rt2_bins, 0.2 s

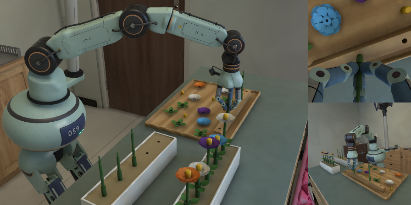R 612 265 90, 0 1 -100, 79 61 1, 5, tips 0 -11 146, 8 5 146, -10 5 146. Base. Camera 911 -841 699, -43 77 -46, 88 48 -3

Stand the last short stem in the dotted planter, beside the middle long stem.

0 128 128 144 128 128 128 255 128 129 127 128 128 128 129 128 127 128 128 128
